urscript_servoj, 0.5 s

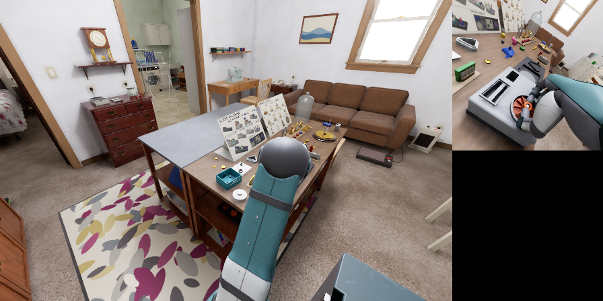R joints 79 27 105 9 16, 183 -584 69, 18 -2 -98, -3 -100 1, 6, tips 18 31 106, 19 60 107, 7 45 65. Torso joints 485. Base. Head -49 33. Camera -21 105 680, 56 -64 -53, -76 -65 -1
servoj([1.3848, 0.4659, 1.8408, 0.1560, 0.2729])
rq_move(239)
set_thumb([0.018, 0.031, 0.106])
set_index([0.019, 0.060, 0.107])
set_middle([0.007, 0.045, 0.065])
set_torso([0.485])
set_base([0.000, 0.000, 0.0000])
set_head([-0.8585, 0.5688])

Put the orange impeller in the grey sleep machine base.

servoj([1.3838, 0.4723, 1.8432, 0.1464, 0.2737])
rq_move(245)
set_thumb([0.018, 0.033, 0.105])
set_index([0.019, 0.057, 0.106])
set_middle([0.007, 0.045, 0.064])
set_base([0.000, 0.000, -0.0004])
